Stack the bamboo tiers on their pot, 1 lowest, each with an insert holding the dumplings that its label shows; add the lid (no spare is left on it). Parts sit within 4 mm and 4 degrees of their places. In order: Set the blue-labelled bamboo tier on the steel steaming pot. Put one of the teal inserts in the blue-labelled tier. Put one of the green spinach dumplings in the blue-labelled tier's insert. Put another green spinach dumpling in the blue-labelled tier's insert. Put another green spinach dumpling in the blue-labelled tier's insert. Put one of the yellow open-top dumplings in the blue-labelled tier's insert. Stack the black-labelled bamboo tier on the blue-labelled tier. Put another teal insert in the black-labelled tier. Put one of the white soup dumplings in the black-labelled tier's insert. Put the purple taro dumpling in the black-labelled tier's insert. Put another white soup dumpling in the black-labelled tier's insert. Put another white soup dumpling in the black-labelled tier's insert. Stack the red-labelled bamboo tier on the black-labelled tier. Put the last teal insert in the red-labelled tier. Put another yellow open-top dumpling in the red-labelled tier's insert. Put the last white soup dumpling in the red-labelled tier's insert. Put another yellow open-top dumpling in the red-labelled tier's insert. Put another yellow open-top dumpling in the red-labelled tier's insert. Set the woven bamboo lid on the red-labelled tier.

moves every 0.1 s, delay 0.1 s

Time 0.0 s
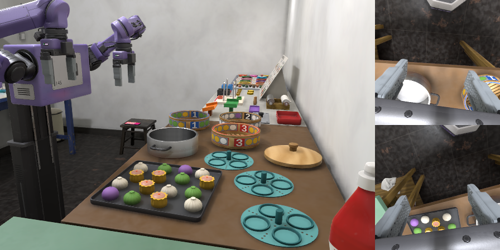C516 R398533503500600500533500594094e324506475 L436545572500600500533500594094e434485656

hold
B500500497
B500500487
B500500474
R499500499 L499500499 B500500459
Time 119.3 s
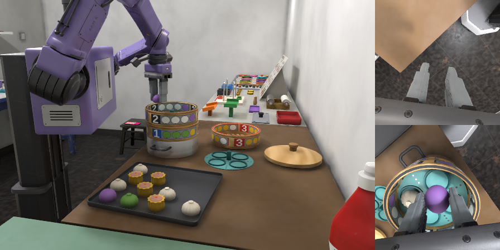C516 R475554527500600500427500568038e453462455 L468555611500600500408500460029e396534636

R501531499
R500528500
R500524500
R500517500
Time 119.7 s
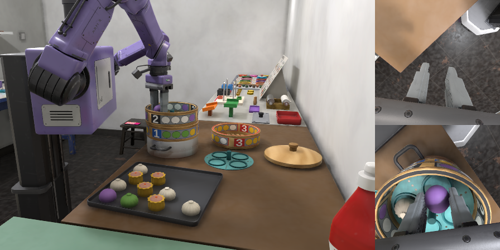C516 R475565527500600500426500568038e455465459 L468555611500600500408500460029e396534636

R500511499
R500506500
R500503499500500500513
hold
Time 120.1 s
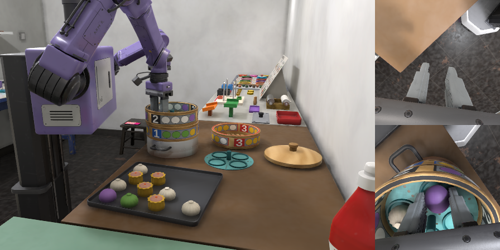C516 R475570527500600500426500568038e456466461 L468555611500600500408500460029e396534636

hold
hold
R500499500
R500493500
R500485500
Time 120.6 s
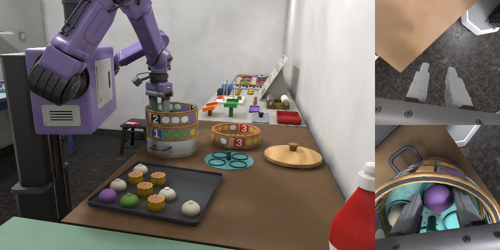C516 R475570527500600500426500568051e456466461 L468555611500600500408500460029e396534636

R500470498
R500459494500501500503
R502457483e490488468
R504463470500503500500
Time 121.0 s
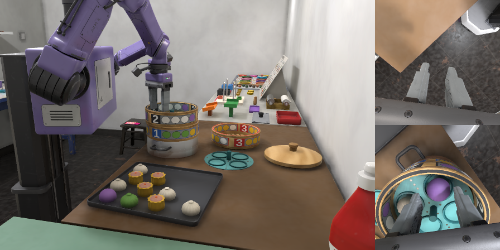C516 R475560526501600500427500568054e454463458 L468555611500600500408500460029e396534636

R506477454500503501500
R508489442500504501500e498499442
R508502435500505501500e501505439
R509511433499505500500e499508441
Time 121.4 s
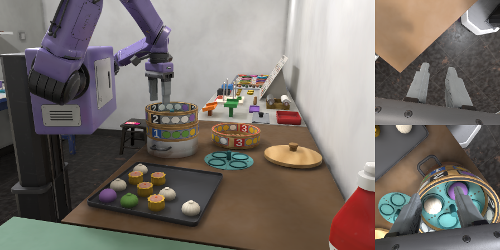C516 R477552511500600501429499571054e451460442 L468555611500600500408500460029e396534636

R509519434499505500500e495509447
R508522435499505500500e498516445
R508525437499505500500e498521445
R508528437499505500500
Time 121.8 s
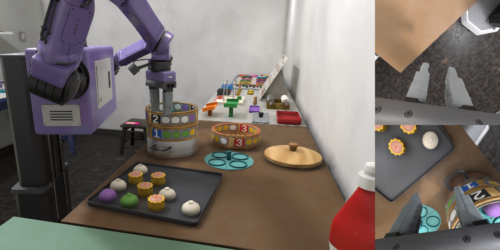C516 R480557489500600501434499575054e450464422 L468555611500600500408500460029e396534636

R509530437499504500500
R508531438499504500500
R507533440499504500500e486525458
R506535441499504500500e486528459
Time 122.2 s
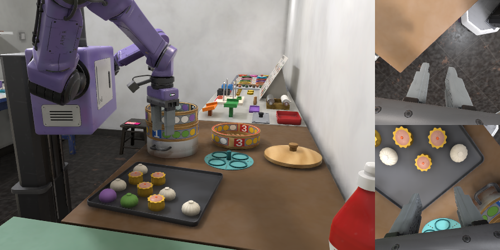C516 R483567467500600501438499578054e447472405 L468555611500600500408500460029e396534636

R507536441499504500500e485530461
R507537442499504500500e484530465
R507538446499504500500e485529470
R505536452499504500500e487527476
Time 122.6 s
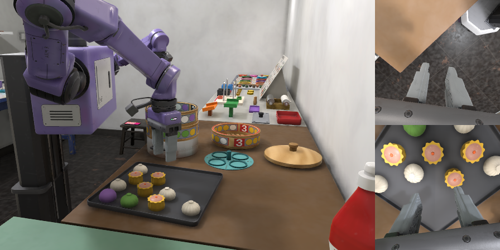C516 R485579448500600501441499581054e441482391 L468555611500600500408500460029e396534636

R504531465e492520484
R503523477e497513491
R501513489e501506497
Re501502499
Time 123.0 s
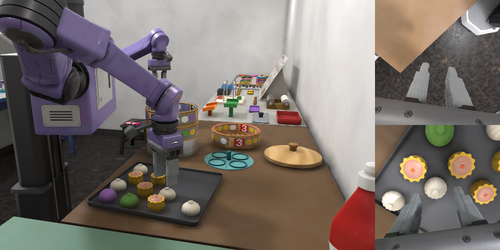C516 R487589436499600501444499583054e438490384 L468555610500600500408500460029e396534636

R500501499
hold
hold
R502507501500501499500
R503513502
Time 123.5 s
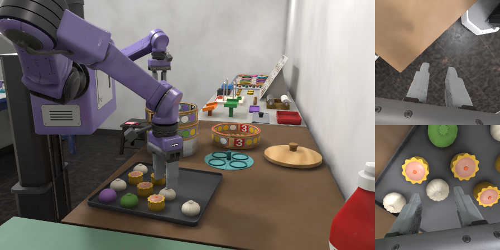C516 R487590436500600500444500583054e438491383 L468555611500600500408500460029e396534636

R503516502
R502515501
R501516500
R500518500e512508502
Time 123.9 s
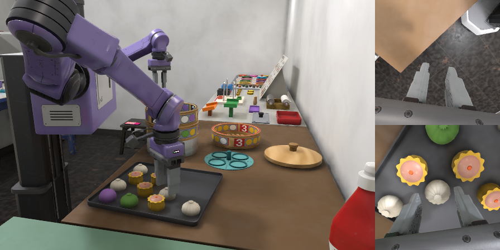C516 R488595436500600500445500583054e442492384 L468555611500600500408500460029e396534636

R500516500e510508500
R500511500e507506501
R500506500e503503500
Re501501500
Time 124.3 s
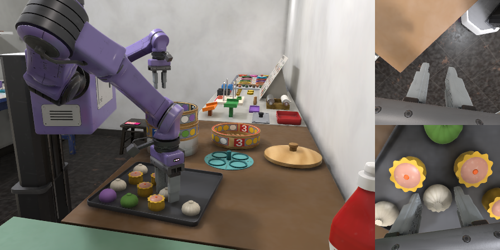C516 R488600436500600500445500583054e445494385 L468555611500600500408500460029e396534636

hold
R500499500500500500497
R500499500500500500496
hold
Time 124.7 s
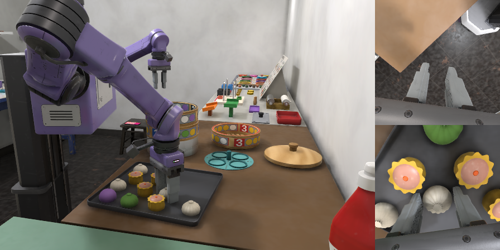C516 R487601436500600500445500583050e446494385 L468555611500600500408500460029e396534636

R500500500499500500497
hold
R500500500500500500497
hold
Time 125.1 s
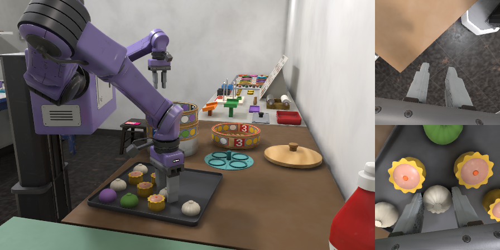C516 R487601436500600499445501583044e446494385 L468555611500600500408500460029e396534636

R500500500500500500497
hold
hold
R500499500
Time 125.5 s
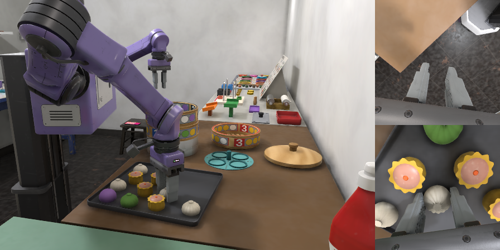C516 R488601436500600500445501583041e446494385 L468555611500600500408500460029e396534636

R500494500
R500486500500500500497
R500471500500500500496e481492496
R499458502e474488496
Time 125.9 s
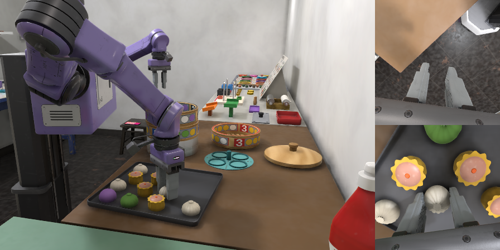C516 R488598436500600499445501583039e445493385 L468555611500600500408500460029e396534636

R500448510e476482501
R501445519
R503448532
R505453543
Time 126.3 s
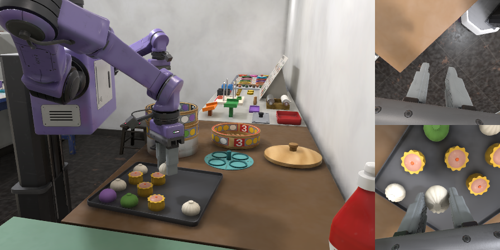C516 R488581440501600500445501583038e437487385 L468555610500600500408500460029e396534636

R506460552e518469534
R506465556e522471538
R506470559501501500500e524474541
R506473561e524476545
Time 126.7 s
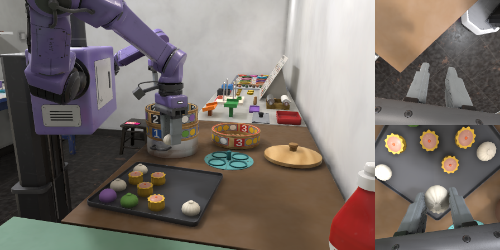C516 R490567457501600499445501583038e442476396 L468555611500600500408500460029e396534636

R506477563e524480548
R506479565e523484550
R506482566e522487551
R506484566e521490552
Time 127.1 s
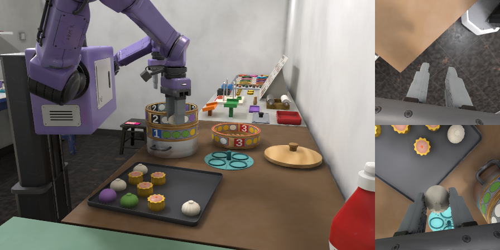C516 R492559478501600499445501584038e450468412 L468555611500600500408500460029e396534636

R506487566501501501500e520494553
R506488567e519498554
R506491567501501500500e517502554
R506493568e516505554
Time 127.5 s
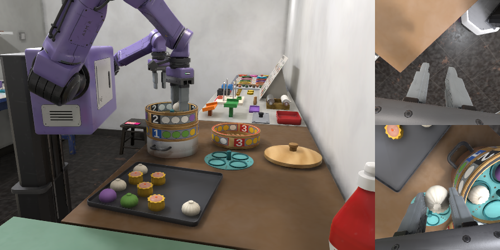C516 R495554500500600499446501584038e457465431 L468555611500600500408500460029e396534636

R506496568
R506498567
R506502563
R505504557501501500500
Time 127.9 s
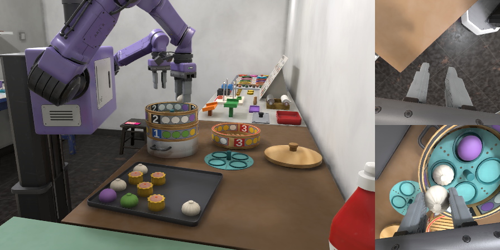C516 R497552522500600499446501584038e462467450 L468555611500600500408500460029e396534636

R504505544
R503505531
R501503517
R500502507
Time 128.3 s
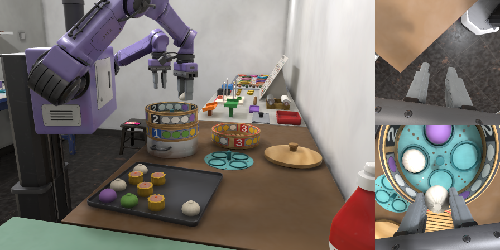C516 R499554537500600499447501585038e464473464 L468555611500600500408500460029e396534636

hold
hold
hold
R500510500501499500500
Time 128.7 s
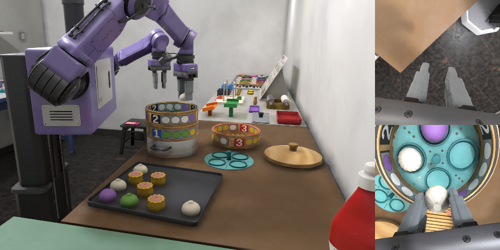C516 R499554538500600499447501585038e464473466 L468555611500600500408500460029e396534636

R499521500e508507500
R499530500
R499531500
R500528500
